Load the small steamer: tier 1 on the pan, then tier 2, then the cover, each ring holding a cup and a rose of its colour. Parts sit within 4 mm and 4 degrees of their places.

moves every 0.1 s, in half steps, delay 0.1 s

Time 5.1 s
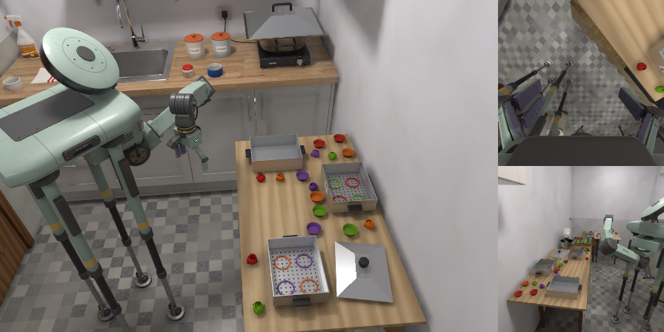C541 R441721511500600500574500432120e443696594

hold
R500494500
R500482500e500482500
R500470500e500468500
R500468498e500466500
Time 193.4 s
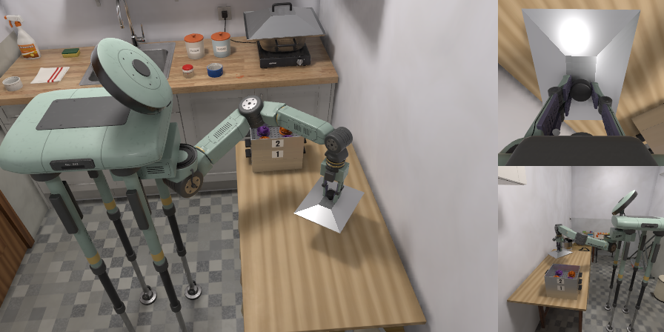C541 R564750499500600500418500558032e494698557

R457456601500532500500
R457456597500532500500
R457456599500532502500
R459456599500532502500e433486536
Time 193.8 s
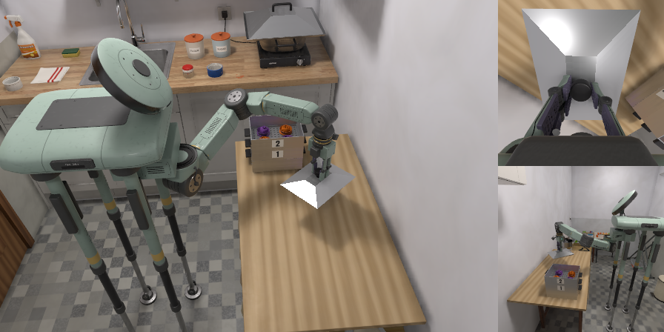C541 R555741519500600500434500575032e481697568

R459456601502532500500
R457460601502532500500
R457466601500532500500
R457474603500532500500
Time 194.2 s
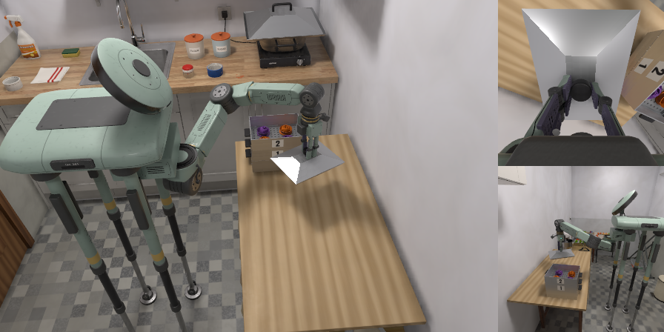C541 R546732540500600500453500588032e467695576

R455480607500530500500
R455488603500528500500e441504520
R455492607500528500500e439504518
R455494607502528500500e440492510
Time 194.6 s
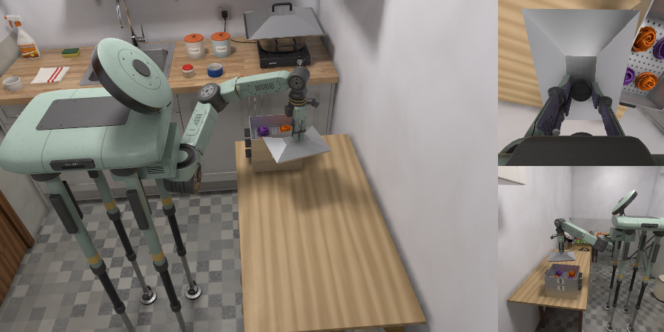C541 R537728561500600499473500596032e454697581

R455496607502524500500e442486506
R455498603502520500500e450496506
R455498605500516500500e460508509
R459506595500510500500e468512507
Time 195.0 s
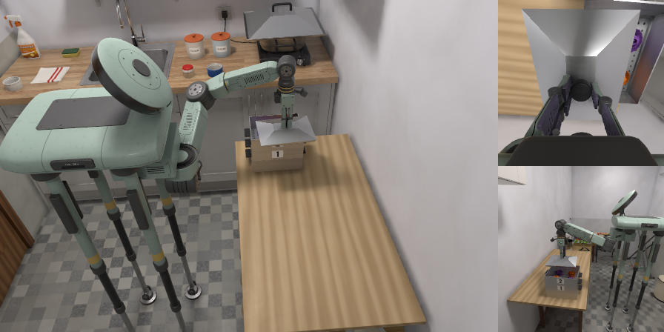C541 R527728583500600500491500600032e442696583

R465512581
R476520557
R487522530e486502502
R496516510e492494500
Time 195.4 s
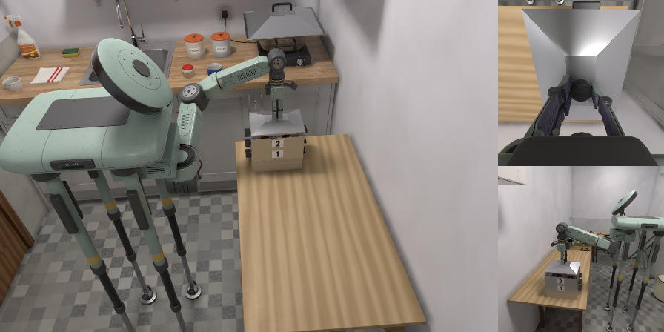C541 R520730600500600500495500600032e436699585

R498504502
hold
hold
R502504500
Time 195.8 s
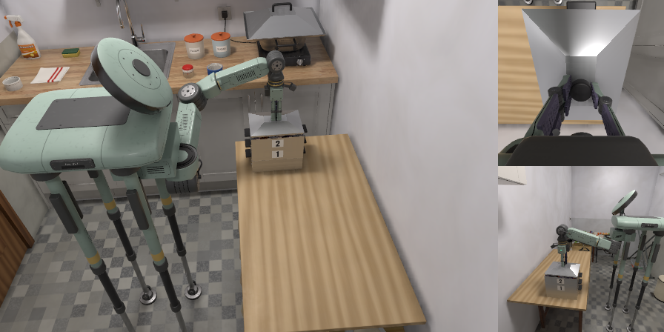C541 R519732602500600500495500600032e435699585

R502510500
R502514500
R500514500
R500512500
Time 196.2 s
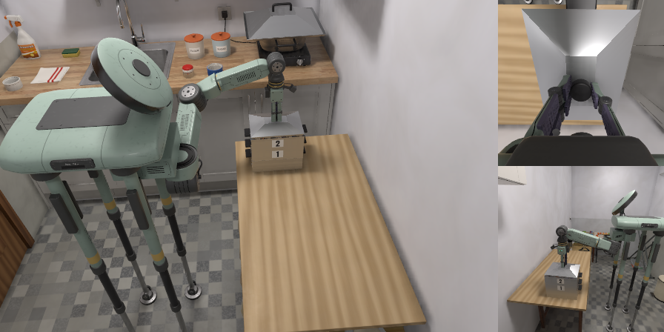C541 R520734602500600500495500600032e435700585

R500512500
R500506500
R498502500498498500500
hold
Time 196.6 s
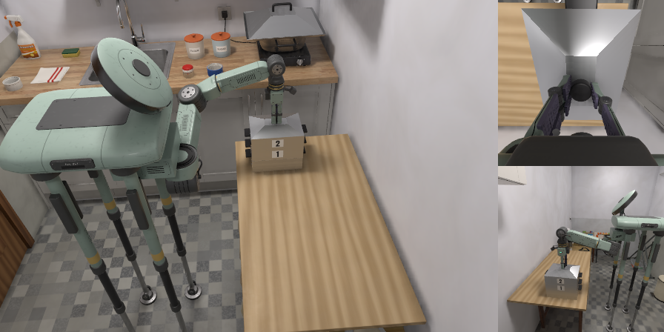C541 R520737602500600500495500600032e434701586

hold
R500504500498500500514
hold
hold
hold
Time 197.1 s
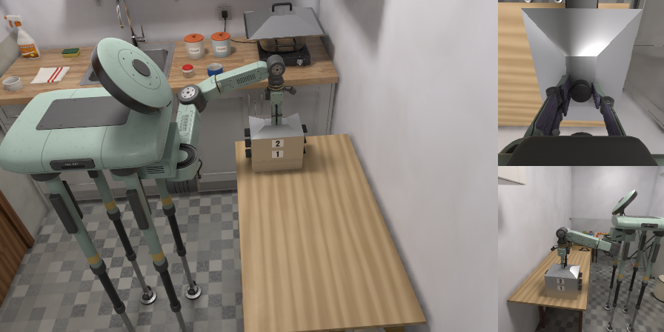C541 R520737602500600500495500600040e434701586

hold
hold
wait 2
R500476500
R498452498
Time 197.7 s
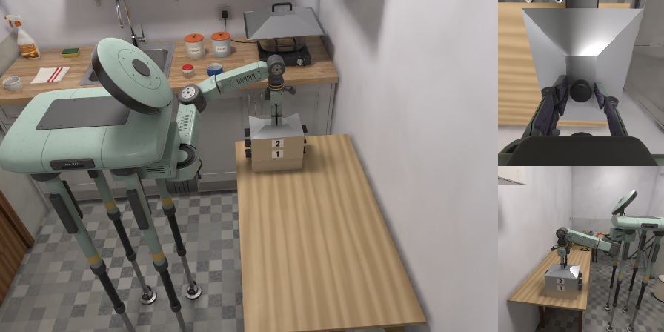C541 R520737602500600499495501600046e434701586

R488432488
R477430473
R465440461
R459460453500500502514
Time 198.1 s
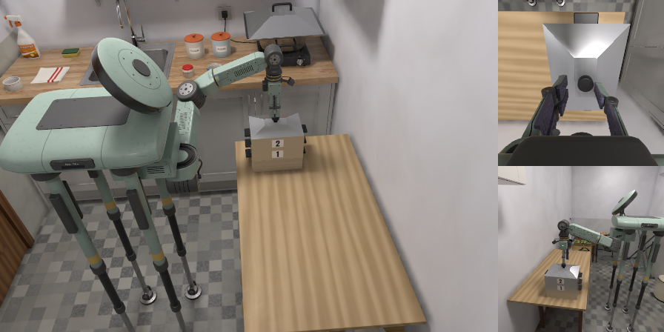C541 R517723598500600499494501600046e434695584

R463474459
R475484471
R486492486
R496498494500500500500
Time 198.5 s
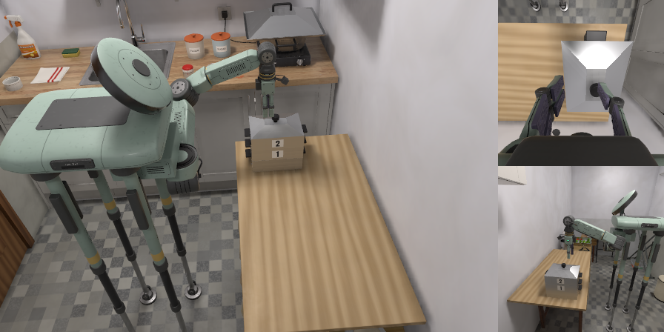C541 R510719591500600500495500600061e427692582

hold
hold
R500500500
hold
